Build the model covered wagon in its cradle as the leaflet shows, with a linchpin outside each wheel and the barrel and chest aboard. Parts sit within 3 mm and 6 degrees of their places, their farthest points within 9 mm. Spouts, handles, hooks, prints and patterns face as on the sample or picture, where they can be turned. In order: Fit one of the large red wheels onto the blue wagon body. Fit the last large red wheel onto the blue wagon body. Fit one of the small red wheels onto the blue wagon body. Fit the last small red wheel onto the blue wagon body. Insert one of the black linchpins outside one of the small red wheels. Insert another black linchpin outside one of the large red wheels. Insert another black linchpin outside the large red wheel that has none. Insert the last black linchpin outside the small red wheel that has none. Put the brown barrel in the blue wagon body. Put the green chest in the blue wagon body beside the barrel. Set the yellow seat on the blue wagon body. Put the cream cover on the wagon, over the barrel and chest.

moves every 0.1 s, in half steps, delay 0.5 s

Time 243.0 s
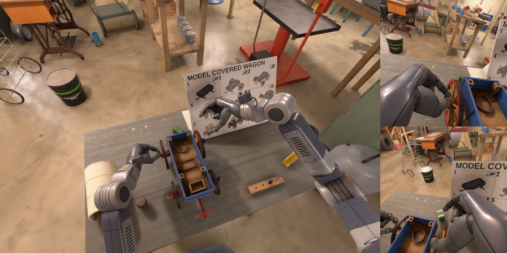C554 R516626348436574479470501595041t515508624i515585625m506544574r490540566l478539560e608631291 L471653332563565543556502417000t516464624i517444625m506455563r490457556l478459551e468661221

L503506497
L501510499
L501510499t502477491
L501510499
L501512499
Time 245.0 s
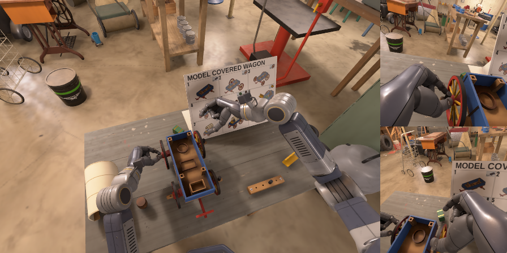C554 R516626348436574479470501595041t515508624i515585625m506544574r490540566l478539560e608631291 L471655331563565543556501417004t517467624i516441626m506455563r490457556l478459551e470661220

Lm500500502r500500502l501500502
Lm500500502r500500502
L503496497t500505500i500495500m500500502r500500502
L517478494500502500500t500509500i500491500m500500502r500500502l500500502
L533458490500506500500m500500502r500500502
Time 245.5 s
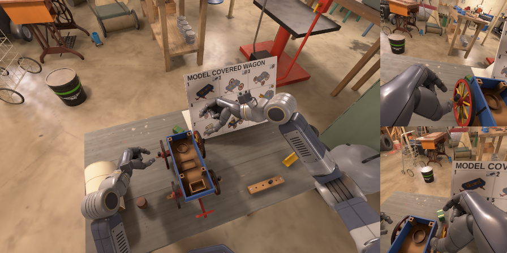C554 R516626348436574479470501595041t515508624i515585625m506544574r490540566l478539560e608631291 L465651327563565543556501417010t516471624i516436625m506457569r490459561l478461556e469661220

L554446486500510500500m500500502r500500502e473494513
L572442482500512500500m500499502e472492517
L582444477500512500500r500501501e476492521
L589450476499512499500
L592458479499512499500
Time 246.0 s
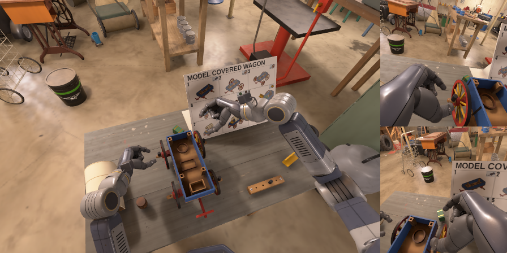C554 R516626348436574479470501595041t515508624i515585625m506544574r490540566l478539560e608631291 L468646326564565542554502416022t515479624i515427625m507457572r490459564l479461559e468660221

L596466480500514500500
L599474480500514500500
L600482482500514500500
L602492483501512499500e499492533
L602502483501512499500e504494530
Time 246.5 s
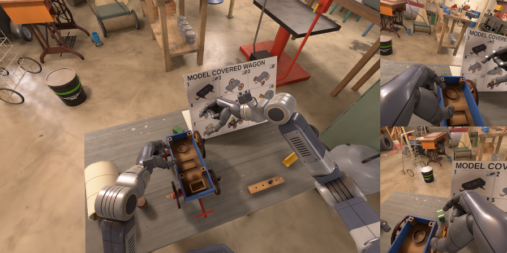C554 R516626348436574479470501595041t515508624i515585625m506544574r490540566l478539560e608631291 L491632320568565534544501410024t515480624i515426625m507456574r490460566l479461559e462659227

L600512484500514500500e514496525
L600522487499514499500e518498521
L596532489499512499500e520502514
L593540492500512500500e521504510
L589548493501512499500e521504504
